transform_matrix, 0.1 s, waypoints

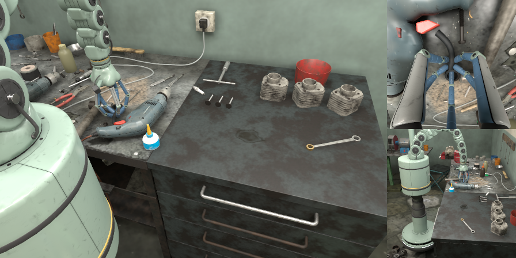R 482 120 14, 3 2 -100, 61 79 4, 21, tips 0 -19 191, 17 -6 191, 6 8 190, -12 16 191, -13 -4 191. Camera -173 -436 598, 71 28 -65, 32 -95 -5
matrix: -0.792 0.610 0.033 0.482 0.610 0.792 0.022 0.120 -0.013 0.038 -0.999 0.014; gripper: 0.021; thumb: 0.000 -0.019 0.191; index: 0.017 -0.006 0.191; middle: 0.006 0.008 0.190; ring: -0.012 0.016 0.191; little: -0.013 -0.004 0.191

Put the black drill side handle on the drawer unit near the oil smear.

matrix: -0.792 0.608 0.053 0.499 0.610 0.791 0.042 0.119 -0.016 0.066 -0.998 0.024; gripper: 0.005; thumb: 0.000 -0.008 0.187; index: -0.002 0.000 0.184; middle: -0.001 -0.001 0.185; ring: 0.000 -0.001 0.184; little: 0.004 0.002 0.184
